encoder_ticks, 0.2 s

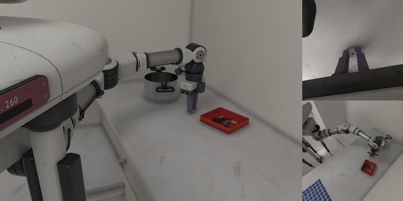R joints -8 103 98 54 74 91 -117, 867 -221 19, 0 0 -100, 95 -32 0, 19. Torso joints 443. Base. Camera -207 -430 518, 86 31 -40, 34 -94 0
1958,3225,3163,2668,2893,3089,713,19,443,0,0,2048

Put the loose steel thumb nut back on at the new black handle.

1963,3250,3158,2647,2877,3113,640,9,443,0,0,2048
